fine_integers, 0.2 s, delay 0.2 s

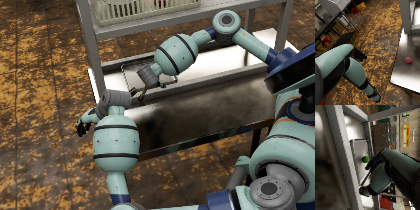R 608 -230 89, -23 -63 -74, 92 -38 4, 51, tips 15 14 124, 21 80 126, 4 80 125, -12 81 122. L 607 151 149, 0 0 -100, -100 0 0, 96, tips 15 12 123, 21 -106 124, 4 -106 125, -13 -107 122. Camera 22 736 960, 40 -64 -66, -88 -47 -7
60816,-22967,8896,21660,14237,-8026,5124,1471,1375,12423,2112,7998,12570,433,8000,12531,-1234,8097,12169,60685,15065,14930,-22223,22204,25,9600,1507,1197,12309,2111,-10564,12424,395,-10618,12530,-1256,-10691,12154

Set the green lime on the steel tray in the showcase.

56659,-18646,9758,21708,14228,-8116,5149,1476,1355,12423,2108,8014,12571,435,8008,12530,-1231,8113,12171,60675,15079,14923,-22218,22202,2,9600,1505,1196,12309,2112,-10564,12424,395,-10618,12530,-1257,-10691,12154
